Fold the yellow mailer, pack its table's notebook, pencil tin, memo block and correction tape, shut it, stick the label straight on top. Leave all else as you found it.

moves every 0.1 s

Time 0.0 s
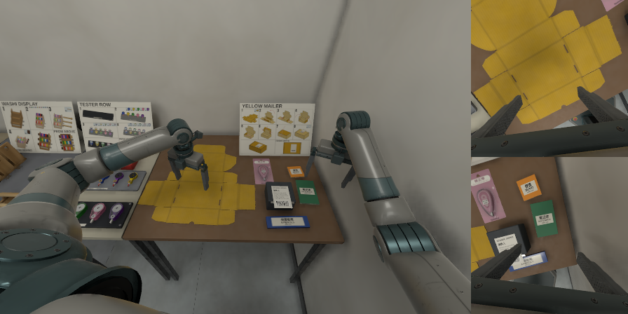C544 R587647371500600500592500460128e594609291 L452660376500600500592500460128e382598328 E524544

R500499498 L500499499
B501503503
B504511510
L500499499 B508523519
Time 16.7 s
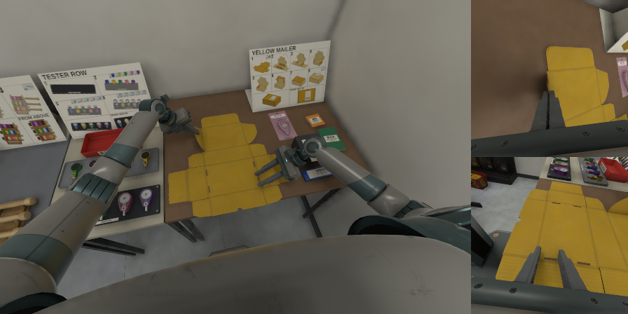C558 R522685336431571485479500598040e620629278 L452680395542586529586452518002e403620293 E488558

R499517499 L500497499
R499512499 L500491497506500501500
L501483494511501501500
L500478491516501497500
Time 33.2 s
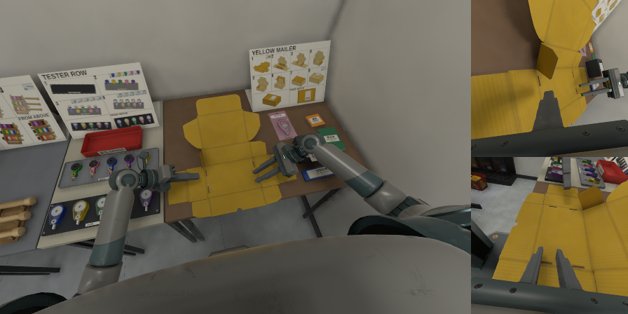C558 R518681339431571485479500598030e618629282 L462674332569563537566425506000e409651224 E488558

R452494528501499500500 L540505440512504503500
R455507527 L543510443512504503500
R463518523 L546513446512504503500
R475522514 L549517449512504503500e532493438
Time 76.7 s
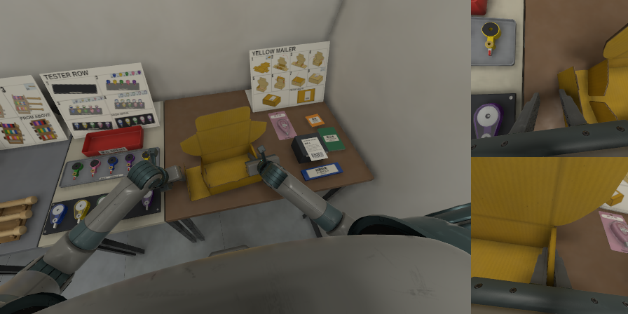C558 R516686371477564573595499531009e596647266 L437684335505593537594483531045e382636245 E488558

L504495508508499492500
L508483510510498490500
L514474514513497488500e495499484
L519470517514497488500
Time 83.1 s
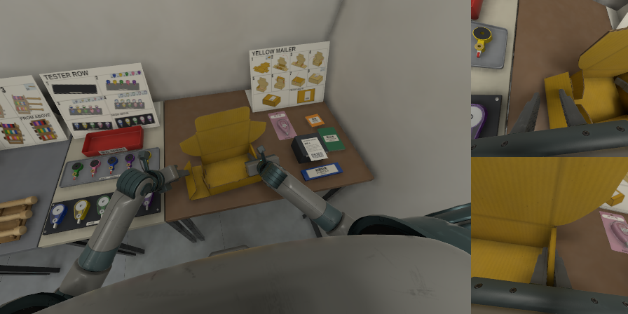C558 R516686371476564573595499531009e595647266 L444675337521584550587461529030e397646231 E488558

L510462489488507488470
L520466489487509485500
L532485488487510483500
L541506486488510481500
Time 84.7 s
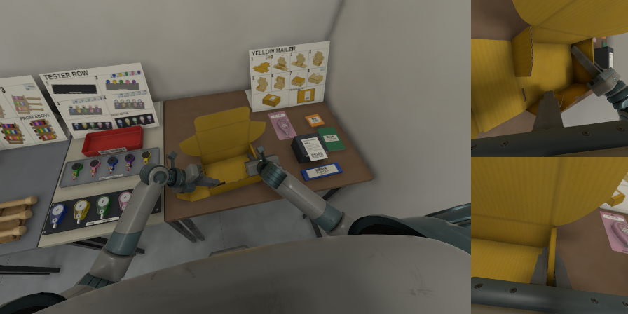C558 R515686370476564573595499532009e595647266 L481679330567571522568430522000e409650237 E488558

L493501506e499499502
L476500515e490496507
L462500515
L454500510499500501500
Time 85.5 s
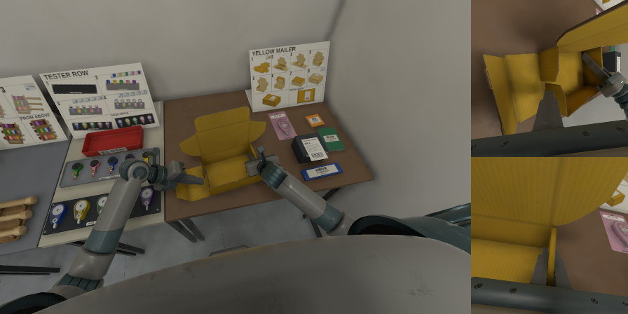C558 R516686371476564573595499531009e596647266 L464677331562575522571434523000e398646238 E488558

L458463506503495522500
L456466506504495523500
L451476504504495523500
L446487501504495523500
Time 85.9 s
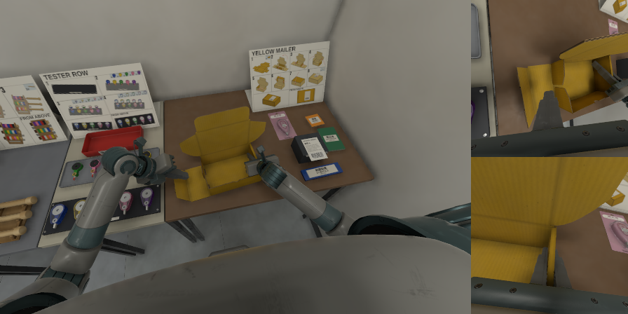C558 R515686371476564573595500531009e595647266 L451666332542586528583451525000e390641243 E488558

L444498499503495524500
L446507499503495524500
L454522500504495524500
L463532501504495523500
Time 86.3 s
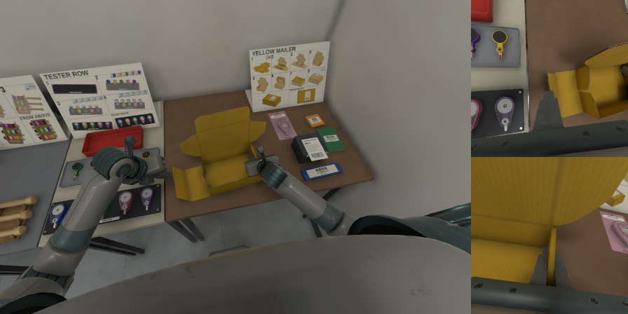C558 R516686371476564573595499531009e596647266 L432666331515593533592475529000e383637242 E488558

L477530501503497517500
hold
hold
hold
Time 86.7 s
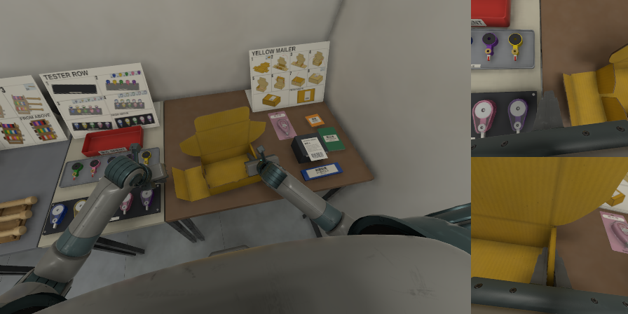C558 R515686371476564573595499531009e595647266 L426674331500593536594488531000e383638240 E488558

hold
hold
L507513504500499500540
L513524506500499500540
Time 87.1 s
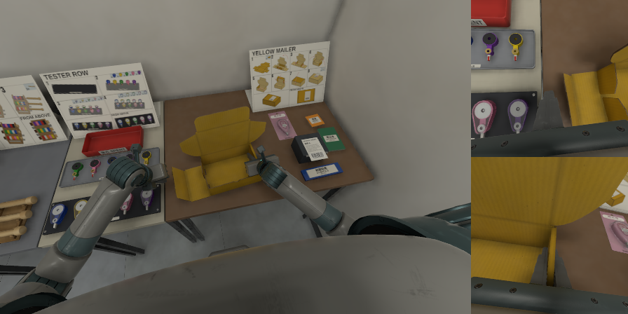C558 R516686371476564573595499531009e596647266 L427675332500593536594488531013e383638240 E488558

L520531508499499500540
L523529509500500500518
L525525509500500500500
L524520508
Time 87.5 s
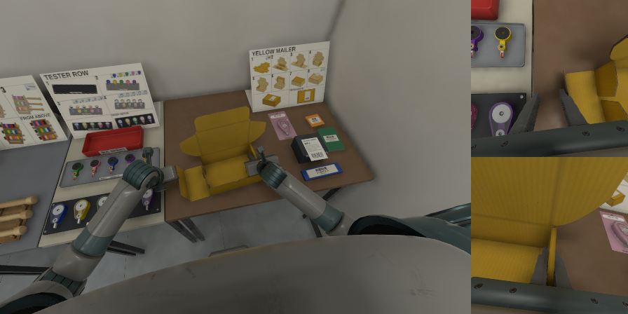C558 R515687371476564573595499531009e595647267 L433682335501593537594487531046e389641241 E488558

L519517506500500498500
L513515504500500496500
L511510503502500493500
L511503503504500491500
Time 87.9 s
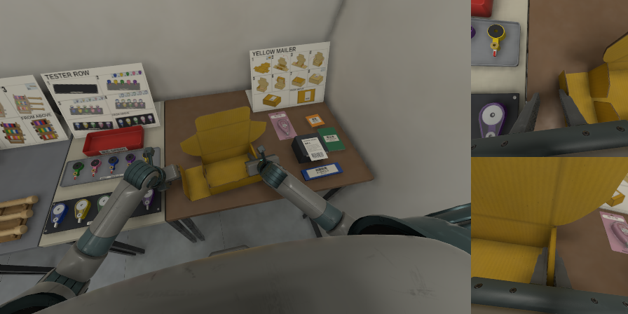C558 R516686371476564573595499531009e596647267 L436682336507592539593480532045e391642240 E488558

L515495505507500489500
L518487506509500488500
L517479507510499489500
L516479506509498491500
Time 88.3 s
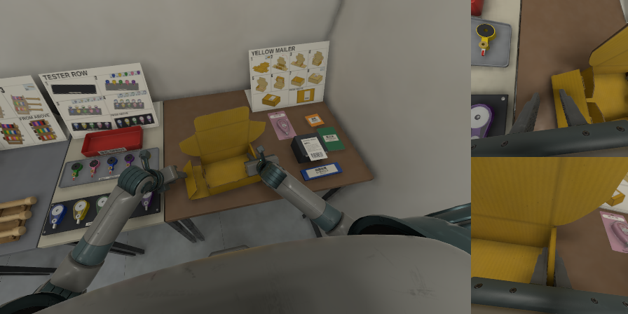C558 R515686371476564573595500531009e595647266 L441678336517587547589466530046e390643234 E488558

L513485505
L508492504504499496500
hold
hold
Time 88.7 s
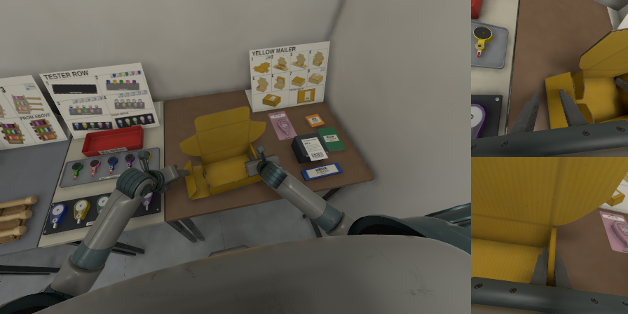C558 R516686371476564573595499531009e596647266 L443676337520584551587461529046e392644232 E488558

L501500501500500500500
L501501501
hold
L501501501500500499524
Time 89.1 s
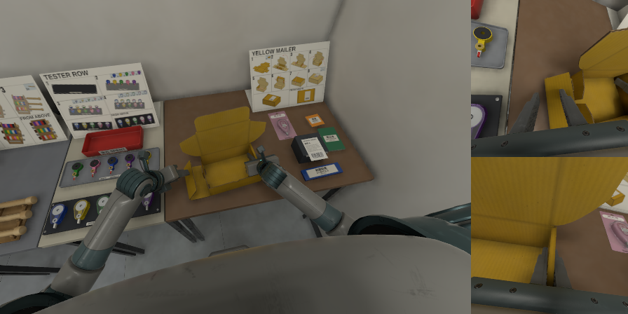C558 R515686371476564573595500531009e595647266 L443676337520584551587461529046e392644232 E488558

L499503501501501492500
L498504500503501485500
L500504501504502479500
L504502503505502476500
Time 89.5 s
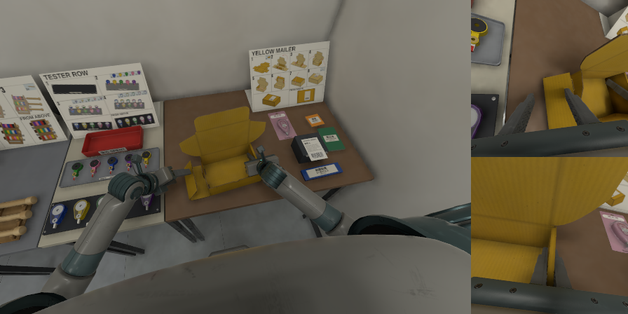C558 R515686371476564573595500531009e595647266 L443677337533578553581448527070e389642227 E488558

L507502504506502475500
L510503505506502474500
L511504506506502474500
L512505506506502475500
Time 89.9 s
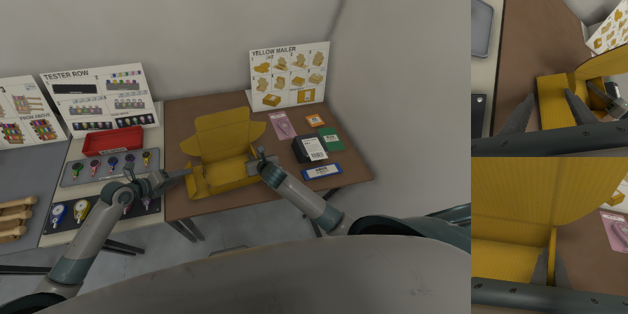C558 R516686371476564573595499531009e596647266 L446677338552565556566428522070e385640220 E488558

L511505506505502478500
L509504506504501481500
L509503505504501483500
L509501505504501484500
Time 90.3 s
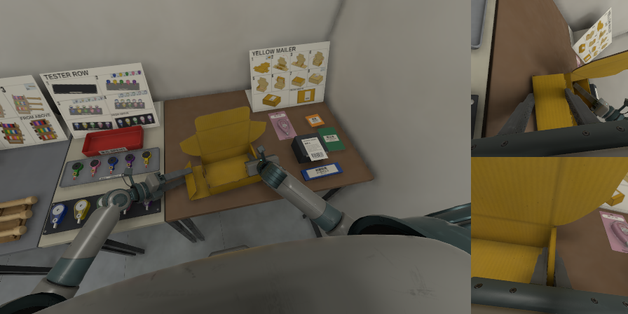C558 R516686371477564573595499531009e596647266 L448679339566547558548413516071e384639219 E488558

L511500505
L512500505502500493500
hold
hold
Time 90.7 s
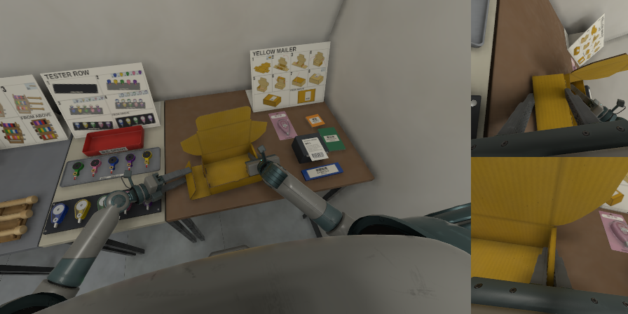C558 R517686371477564573595499530009e596647266 L448679340568542559543411514071e384639219 E488558

hold
L513500503
L513500503500501496475
L511498502500502496500
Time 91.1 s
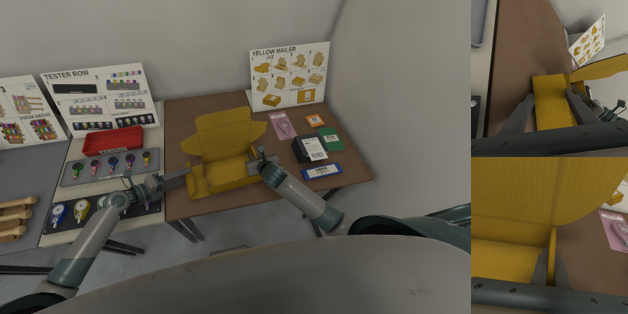C558 R517686371477564573595499530009e596647266 L448679340568543560543411515056e384639218 E488558

L510496502
L513493502500502497500
L514490502500502499500
L516487503499501501500
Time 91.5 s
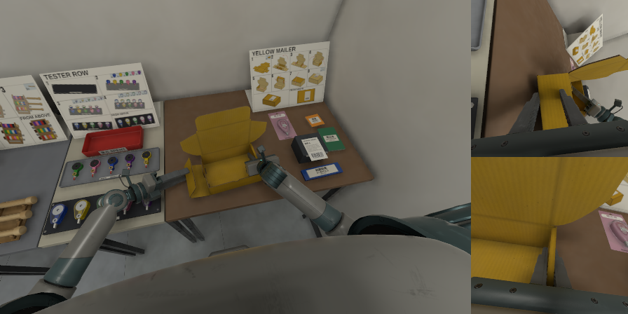C558 R516686371477564573595499530009e595647266 L448676340569543559543411514046e383638218 E488558

L519486504498501503500
L522486505497501505500
L524486506497502507500
L526488507496501509500
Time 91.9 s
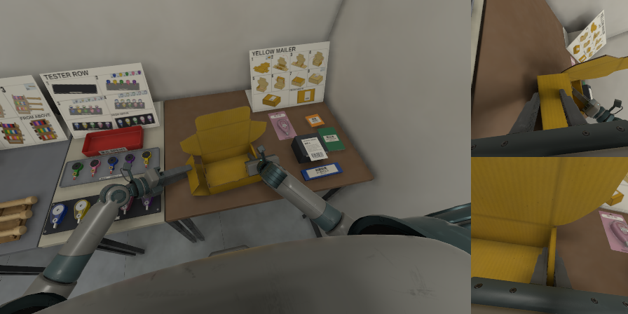C558 R516686371477564573595499530009e596647266 L451670341566549558550415516046e382638221 E488558

L527490507496501510500
L527492507496501511500
L524495506496500510500
L513501503497500504500
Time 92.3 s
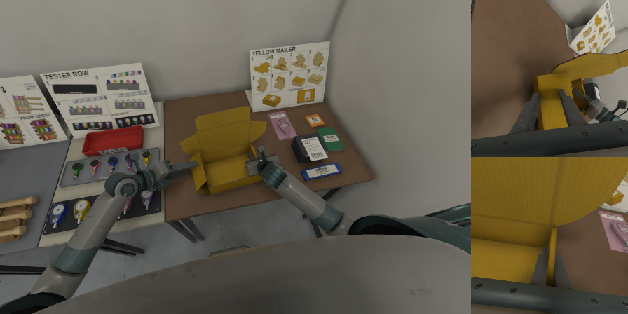C558 R516686371477564573595499530009e595647266 L457666343560558556559421518045e385640228 E488558

L500508499499500497500
L488515495501501491500
L481519493502501488500
L478521493502500488500
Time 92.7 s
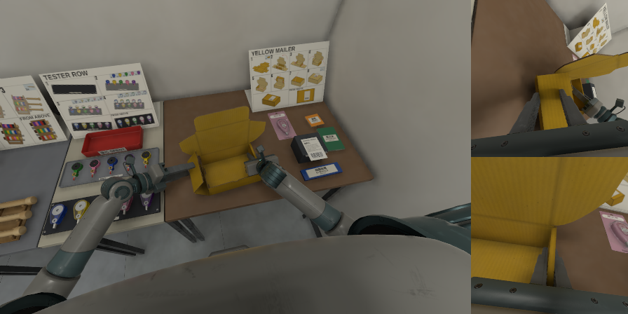C558 R515686371476564573595500531009e594647266 L453668341563553556555418517046e381638224 E488558

L478521494502500489500
L480521494502500492500
L481520496501500495500
L487515497501499497500
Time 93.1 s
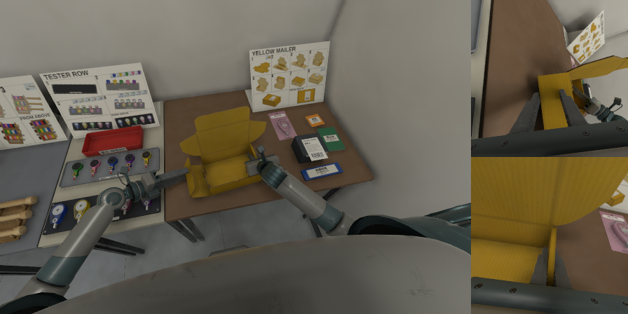C558 R516686371476564573595499531009e595647266 L447675338569545557546412514046e378636219 E488558

hold
hold
hold
hold
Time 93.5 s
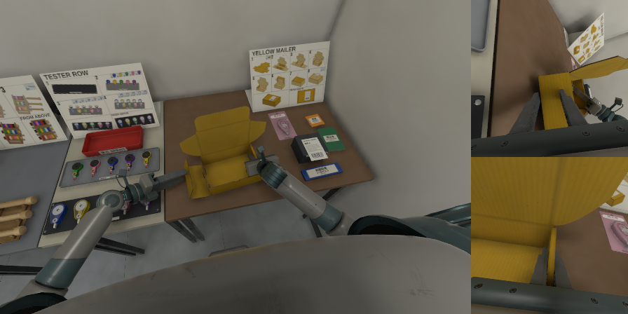C558 R516686371476564573595499531009e596647266 L445676338568544558545412514046e379636218 E488558

hold
L503504502498500503526
L506506503498500505500
L509507504
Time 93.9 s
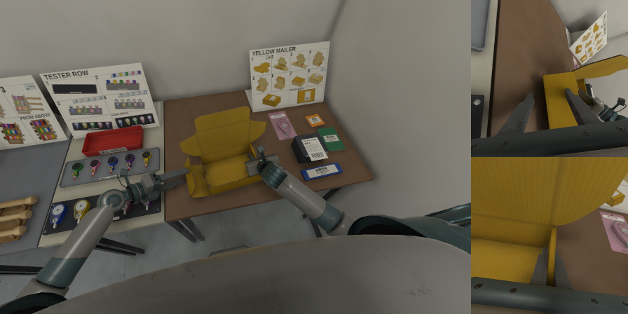C558 R516686371476564573595499531009e596647266 L446677338567546558547413515072e379636218 E488558

L512507505499499502500
L515504506501500498500
L517502506501500495500
L513500505501500495500
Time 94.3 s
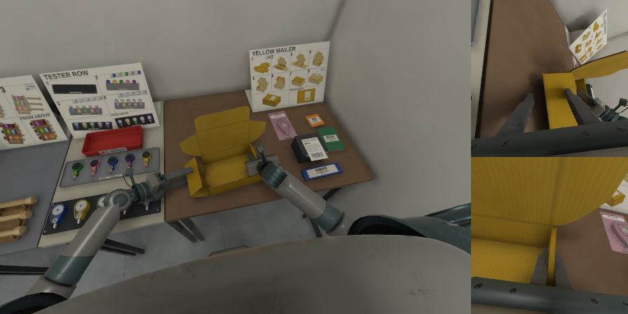C558 R516686371476564573595499531009e596647266 L450678340568545558545412515072e381637220 E488558

hold
hold
hold
hold
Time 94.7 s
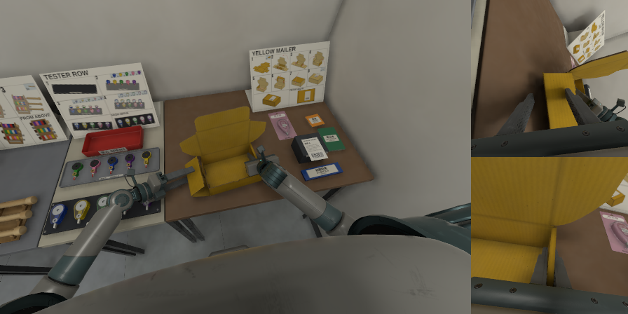C558 R516686371476564573595499531009e596647266 L451678340569543558543411515072e382638220 E488558

L507494503500499503474
L513487505500497506500
L519483508500495512500
L522483511500493517500
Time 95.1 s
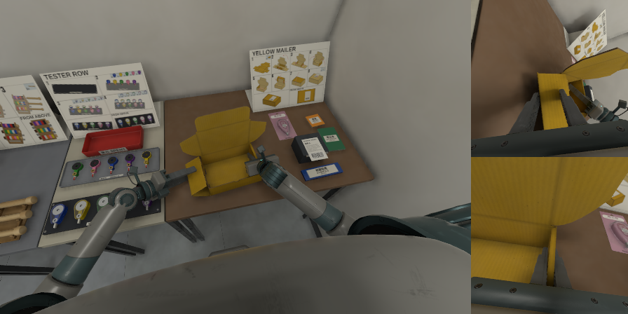C558 R516686371476564573595499531009e596647266 L455674341564548560549414516046e384639220 E488558

L522486513500491520500
L521488516500490522500
L519491517501490523500
L518493518501491523500
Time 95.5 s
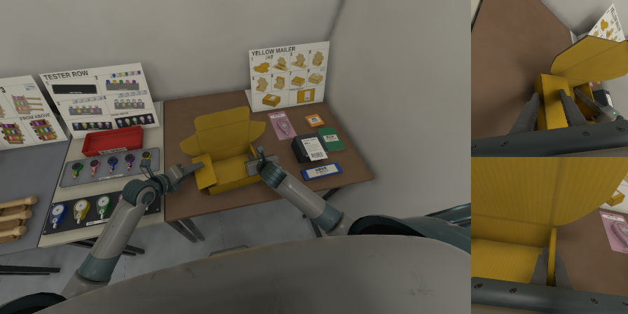C558 R515686371476564573595499531009e595647266 L461671344545561565566428521046e397646224 E488558

L515494517501491523500
L513496516502492523500
L510497514502493524500
L508498512503493524500
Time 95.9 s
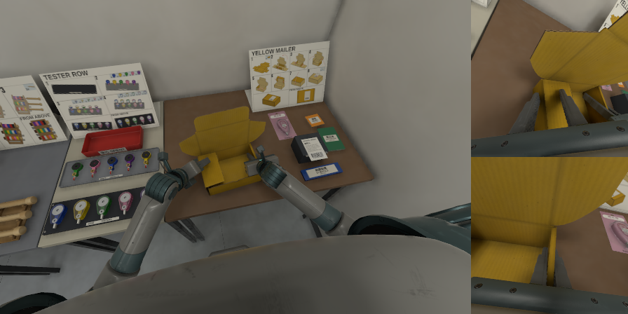C558 R515686371476564573595499531009e595647266 L465669349524568569580446526046e413652230 E488558

L506500511503494524500
L505502510503495524500
L504503509503496525500
L503504508503496525500
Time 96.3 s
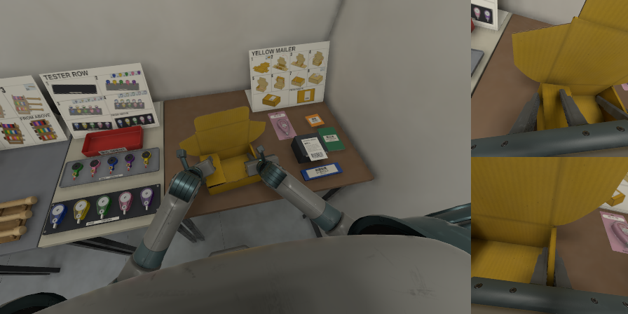C558 R515686371476564573595499531009e595647266 L466669351501569572590467530046e425654235 E488558

L503505509503497525500e524501513
L503507509503498524500
L503512510503499523500
L502518510503500521500
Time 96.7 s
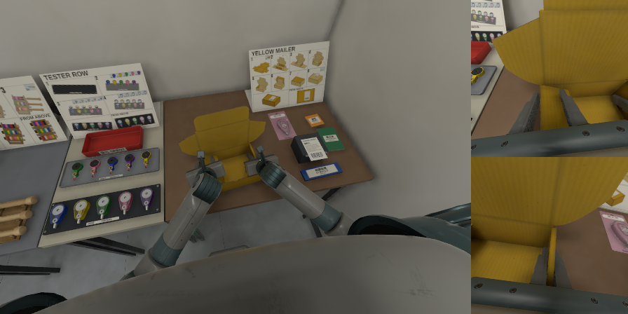C558 R515687371476564573595500531009e594647266 L466671353481565574594491533047e432654238 E488558

L501523510504501515500
L498526509504501509500
L492526505504501504500
L486525501503501501500
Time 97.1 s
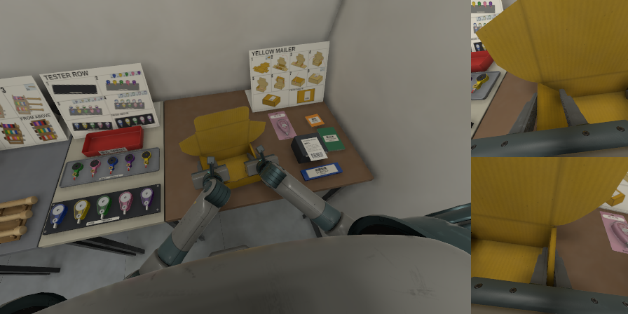C558 R515687371476564573595500531009e594647266 L466677355473559577595501532046e433654238 E488558

L486518499502501500500
L489510498
hold
hold
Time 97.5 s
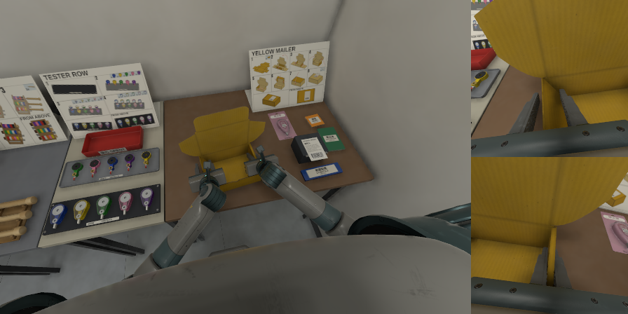C558 R515686371476564573595499532009e595647266 L463680354474557578595500532047e430654235 E488558

hold
hold
hold
L497502500499500500463e496500502
L496502500
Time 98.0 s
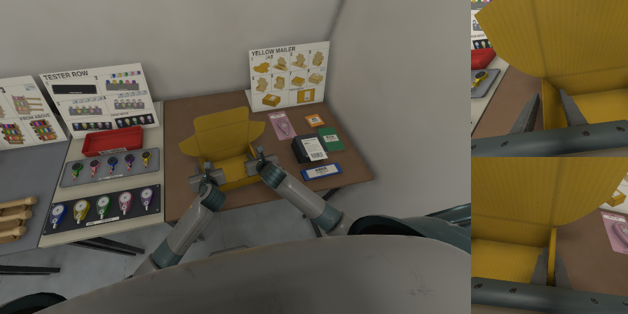C558 R515686371476564573595499532009e595647266 L463680354475557578595499531045e430654235 E488558

L495503500
L497503501
L499505501500499501500
L499507501
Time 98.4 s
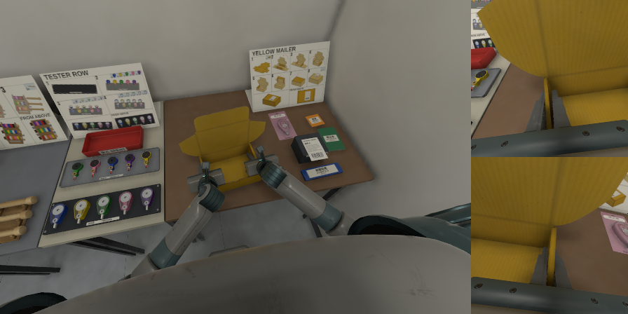C558 R515686371476564573595499532009e595647267 L462681354475558578595499531012e429654235 E488558

L499511501500499501497
L500515501499499500497
L500520501
L500525501498500500500
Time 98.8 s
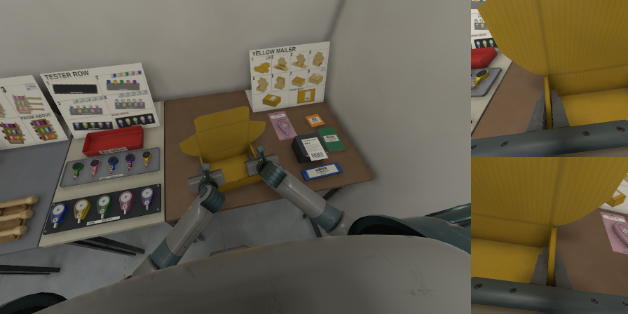C558 R515686371476564573595499532009e596647267 L462682354474556578595499532010e429654235 E488558

L501528501
L501531501
L501528502
hold
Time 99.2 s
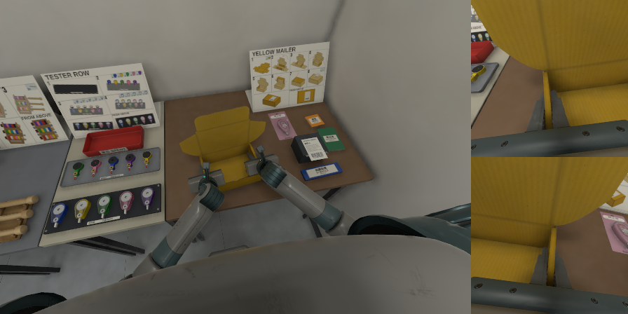C558 R515687372476564573595499532009e596647268 L462685354475561575595500532010e430654236 E488558

hold
hold
R501503504499500500500 L501502504500500500500
hold
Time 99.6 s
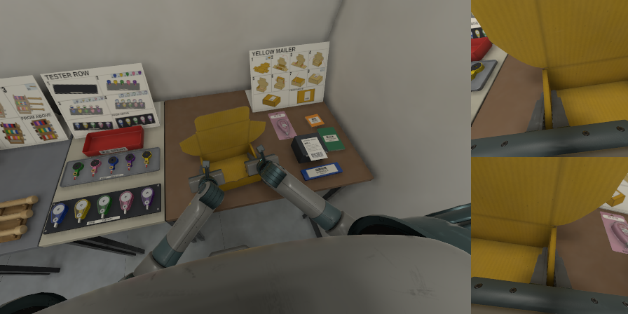C558 R515687372476564573595499531009e595647268 L462686354476564573595500532010e431654238 E488558

hold
hold
L499499501
R499502498 L498500499505500502500
